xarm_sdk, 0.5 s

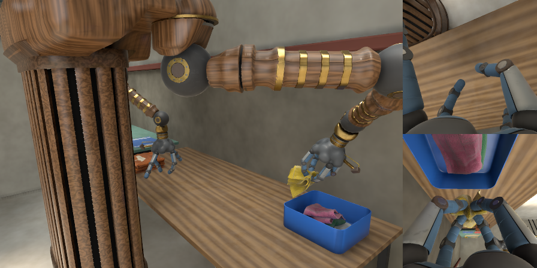R 686 -254 229, 3 51 -86, -66 65 36, 22, tips 0 -20 178, 17 -2 175, 0 21 178, -20 0 178. L 397 424 149, 0 0 -100, -34 94 0, 40, tips 0 29 179, 146 0 157, 0 -30 179, -146 0 157. Base. Camera -314 -770 649, 62 76 -22, 77 -64 -4
right.set_servo_cartesian([685.5, -253.6, 228.5, 157.0, 21.1, -143.3])
right.set_gripper_position(94)
right.move_thumb(0.0, -20.3, 177.6)
right.move_index(16.6, -1.6, 175.3)
right.move_middle(0.4, 21.0, 177.8)
right.move_ring(-20.2, 0.3, 177.6)
left.set_servo_cartesian([397.1, 424.3, 149.1, -179.9, 0.1, -160.2])
left.set_gripper_position(173)
left.move_thumb(0.0, 29.4, 178.7)
left.move_index(146.1, 0.2, 157.4)
left.move_middle(0.1, -29.9, 178.5)
left.move_ring(-146.1, -0.1, 157.1)
base.move(0.0, 0.0, 0.0)

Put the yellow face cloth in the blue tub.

right.set_servo_cartesian([703.6, -278.3, 212.7, 156.1, 21.8, -144.5])
right.set_gripper_position(29)
right.move_thumb(0.0, -12.3, 173.6)
right.move_index(8.6, 0.4, 171.8)
right.move_middle(0.5, 8.0, 170.8)
right.move_ring(-8.7, 0.4, 171.6)
left.set_servo_cartesian([397.2, 424.6, 149.2, -179.9, 0.1, -160.2])
left.move_thumb(0.0, 29.5, 178.7)
left.move_index(145.3, 0.3, 158.0)
left.move_middle(0.1, -30.0, 178.5)
left.move_ring(-146.1, -0.1, 157.0)
